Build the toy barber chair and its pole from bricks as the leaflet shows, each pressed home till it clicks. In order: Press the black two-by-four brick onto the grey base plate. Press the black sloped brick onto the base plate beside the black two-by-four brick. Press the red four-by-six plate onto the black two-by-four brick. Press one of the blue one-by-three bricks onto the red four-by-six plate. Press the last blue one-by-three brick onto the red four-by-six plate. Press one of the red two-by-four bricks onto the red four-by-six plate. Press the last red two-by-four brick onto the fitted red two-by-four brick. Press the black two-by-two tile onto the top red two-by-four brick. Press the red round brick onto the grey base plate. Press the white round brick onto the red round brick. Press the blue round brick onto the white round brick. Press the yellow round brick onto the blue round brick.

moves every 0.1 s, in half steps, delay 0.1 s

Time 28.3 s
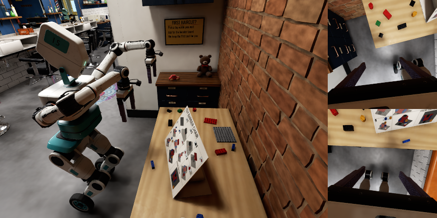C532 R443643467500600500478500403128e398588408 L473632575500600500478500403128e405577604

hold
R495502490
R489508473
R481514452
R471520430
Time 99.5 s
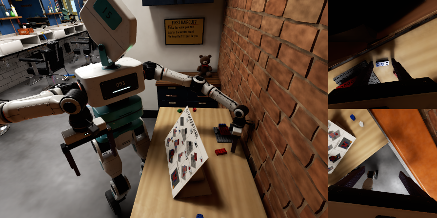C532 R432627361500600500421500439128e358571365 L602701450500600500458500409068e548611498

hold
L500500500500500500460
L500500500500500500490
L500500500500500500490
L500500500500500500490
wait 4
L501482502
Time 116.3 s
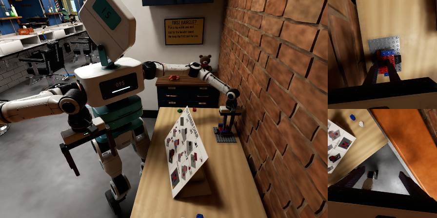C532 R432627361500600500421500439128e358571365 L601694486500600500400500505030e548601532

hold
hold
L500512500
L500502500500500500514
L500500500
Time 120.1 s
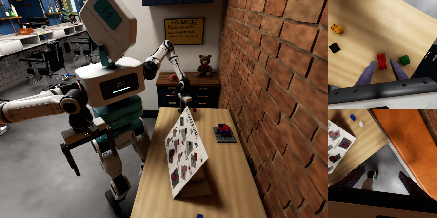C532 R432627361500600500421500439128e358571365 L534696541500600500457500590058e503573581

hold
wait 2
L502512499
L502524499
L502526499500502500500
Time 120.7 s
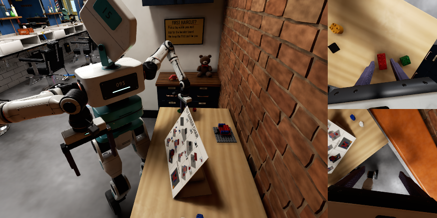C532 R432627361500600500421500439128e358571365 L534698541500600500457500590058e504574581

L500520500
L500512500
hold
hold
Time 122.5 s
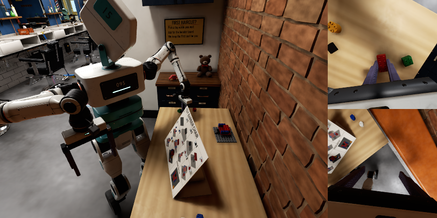C532 R432627361500600500421500439128e358571365 L535699541500600500458500591030e506575581

L558460453501478502500
L568468444501470502500
L572474439500464500500e549532480
L572476439499462498500e549534476
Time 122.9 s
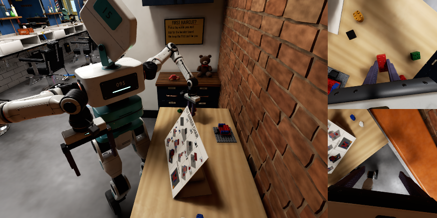C532 R432627361500600500421500439128e358571365 L548691530499600500442500582030e510577579

L573478441499462498500e554530469
L573480441500462500500e554530464
L575480440500462500500
L575480440501462498500
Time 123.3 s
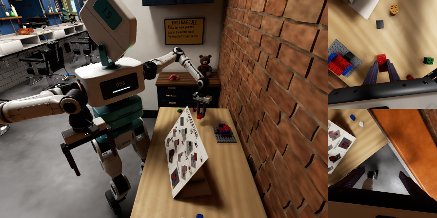C532 R432627361500600500421500439128e358570365 L564686517499600500421499561030e522584572

L575480440501462498500
L575482440499462498500
L573482441499462498500
L573484441500462500500
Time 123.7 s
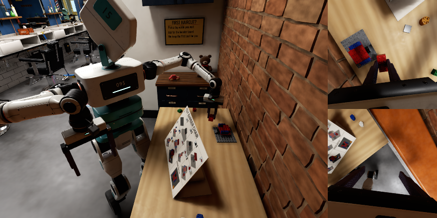C532 R432627361500600500421500439128e358571365 L580681504499600500407500536030e534590561

L575488442500464500500
L573494442499468498500
L568502446501474498500
L548516462501484498500e525512439
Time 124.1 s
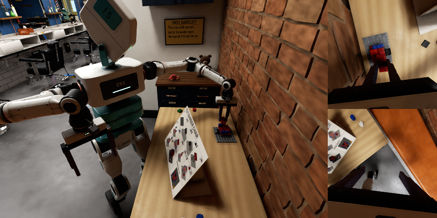C532 R432627361500600500421500439128e358571365 L596679491499600500401499510030e544595545

L528528480e513506463
L513524494
L504514499499500498500
L500506500
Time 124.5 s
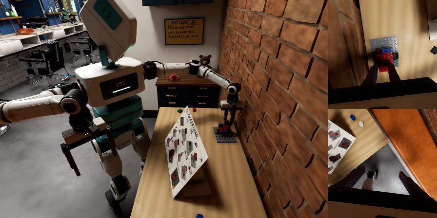C532 R432627361500600500421500439128e358570365 L602684487500600500400500505030e548597536

hold
hold
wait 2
L501512502
L499522502
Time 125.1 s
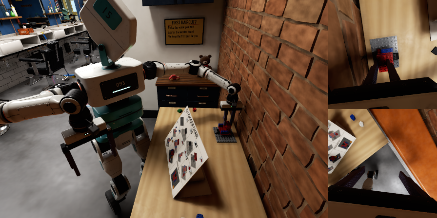C532 R432627361500600500421500439128e358570365 L602684487500600500400500505030e548598536

L498520501
L500510500
L501504502
L501502504
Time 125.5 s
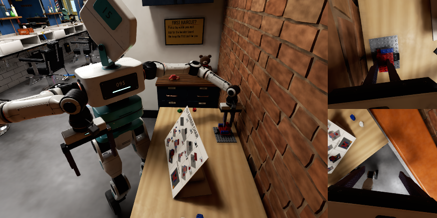C532 R432627361500600500421500439128e358570365 L601688487500600500400500505030e548599535

L502502501
L503502495
L497502497
L492502502
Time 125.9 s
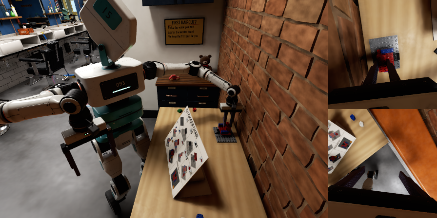C532 R432627361500600500421500439128e358570365 L602688487500600500400500505030e548599535

L495510504
L502518501
L504526501
L504530501
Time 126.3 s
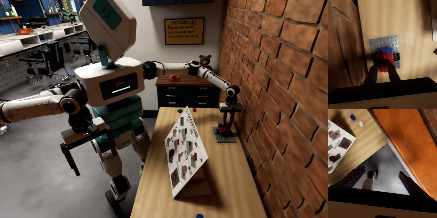C532 R432627361500600500421500439128e358570365 L601688487500600500400500505030e548599535

L504526501
hold
L502526501
hold
L502524501
L502514501
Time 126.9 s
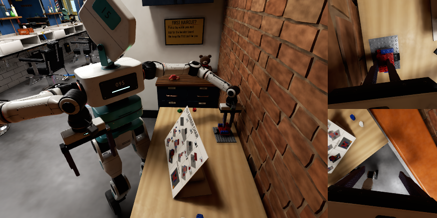C532 R432627361500600500421500439128e358571365 L601689487500600500400500505030e548599534

L500504500500500500514
L500500500
hold
hold
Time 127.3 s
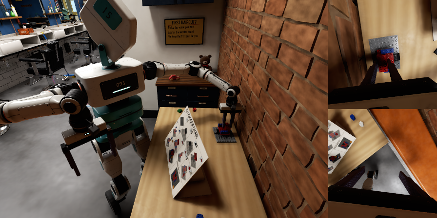C532 R432627361500600500421500439128e358571365 L601689487500600500400500505044e548599535

hold
hold
L496482499
L488464501500502500514
L464460506499508498500
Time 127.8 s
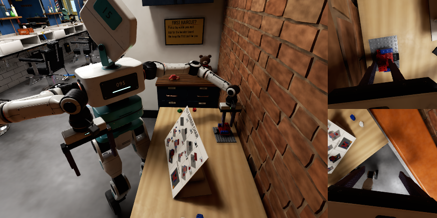C532 R432627361500600500421500439128e358570365 L600686487500600500400500505044e548599536

L438470507498516501500
L414484505496526501500
L402496504496532501500
L396506506495534504500
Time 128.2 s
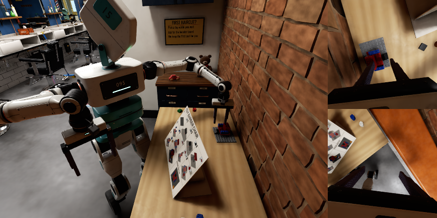C532 R432627361500600500421500439128e358570365 L585681488500600498402501520058e543595547

L394512506495536504500
L394514508495536504500
L394516508495536505500
L394520508495536505500
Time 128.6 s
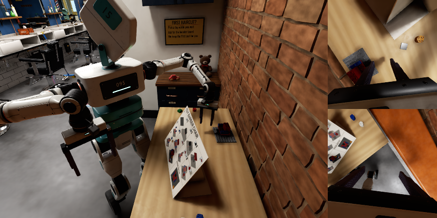C532 R432627361500600500421500439128e358570365 L563683490498600495411501545058e537591558

L397524510497534505500
L405528508497532505500
L416532504497526503500
L445538503499516502500
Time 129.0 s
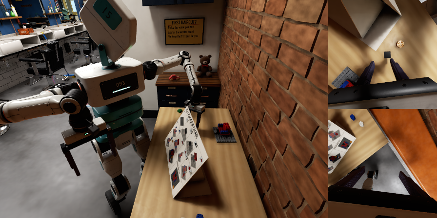C532 R432627361500600500421500439128e358570365 L541688491494600493425500566058e533589562

L473538501
L490528501
L498514501
hold
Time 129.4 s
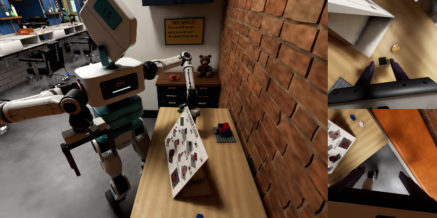C532 R432627361500600500421500439128e358570365 L535695491493600493428500570058e534590561

hold
hold
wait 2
L501518502
L501532502
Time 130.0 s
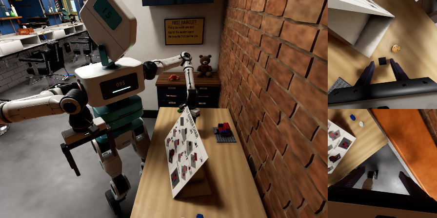C532 R432627361500600500421500439128e358570365 L535696491493600493428500569058e535590560

L500534500
L502528499
L500516500
hold
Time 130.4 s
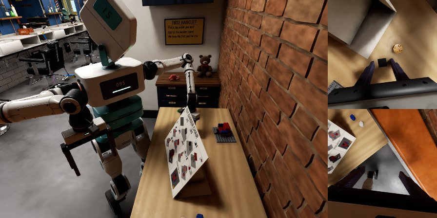C532 R432627361500600500421500439128e358570365 L535703492493600493428500569058e537592558

L500500500
hold
L500500500500500500460
L500500500500500500460
L500500500500500500460
L500500500500500500460
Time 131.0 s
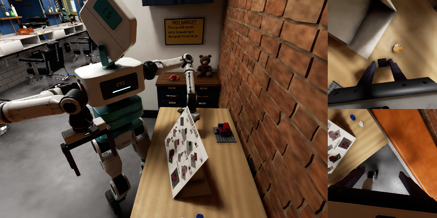C532 R432627361500600500421500439128e358570365 L535703492493600493428500570031e537592558

L500500500500500500469
hold
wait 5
L506482498
L516462498500498500500
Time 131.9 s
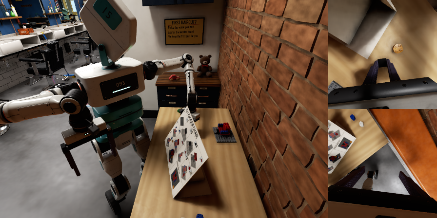C532 R432627361500600500421500439128e358570365 L535703492493600493428500570031e537592558

L543452497500490500500
L568450492500480500500
L588454488500472500500
L597460490500468500500
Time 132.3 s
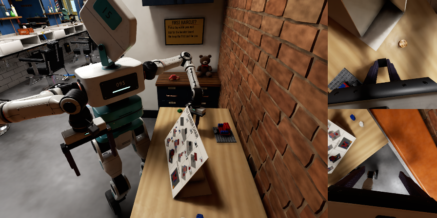C532 R432627361500600500421500439128e358570365 L547692490494600492421500561031e535590560

L599462491500466500500
L599462491499464498500
L599464491499464498500
L602464493499466498500
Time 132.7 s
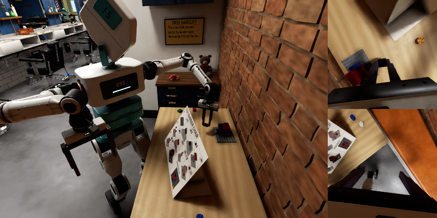C532 R432627361500600500421500439128e358570365 L568684489496599491408500539031e537591558

L602466495502466499500
L600470495502466499500
L594482495499470498500e527508455
L584496496499476498500e525506454
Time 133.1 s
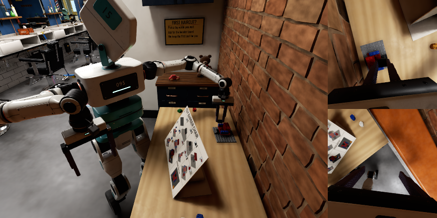C532 R432627361500600500421500439128e358570365 L590677487497599490401499514031e542594550

L558514499501486498500e518506462
L531526500
L513524501
L504514501
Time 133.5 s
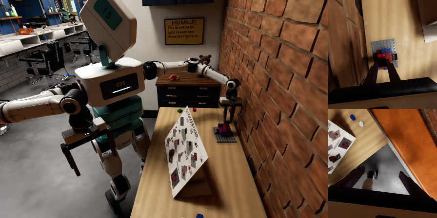C532 R432627361500600500421500439128e358571365 L601680487499600490400499505031e546595541

L501506502
hold
L500502500
hold
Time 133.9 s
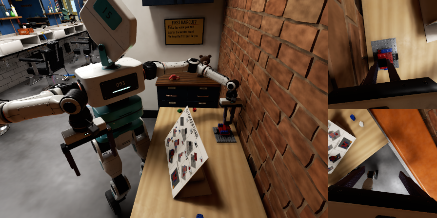C532 R432627361500600500421500439128e358571365 L601681487499600490400500505031e546596541

hold
hold
L498510501
L499522502
L499520502
